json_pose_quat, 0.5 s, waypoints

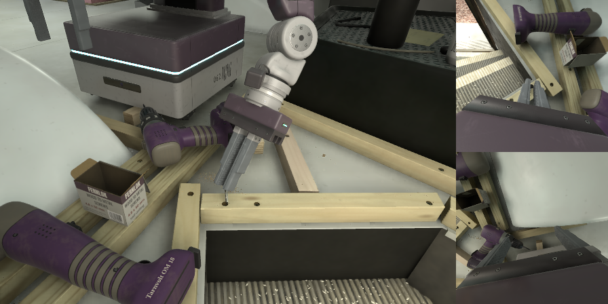R 401 58 274, 0 0 -100, 0 -100 0, 110. L 451 455 97, 54 -16 -83, -28 -96 0, 10. Camera 806 622 435, -74 -35 -57, -44 90 3
{"right": {"position": [0.401, 0.058, 0.274], "rotation": [0.001, -1.000, 0.000, -0.001], "gripper": 0.110}, "left": {"position": [0.451, 0.455, 0.097], "rotation": [0.042, 0.946, -0.136, 0.292], "gripper": 0.010}}

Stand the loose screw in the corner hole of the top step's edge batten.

{"right": {"position": [0.401, 0.057, 0.274]}, "left": {"position": [0.447, 0.455, 0.098], "rotation": [0.041, 0.951, -0.137, 0.274], "gripper": 0.007}}
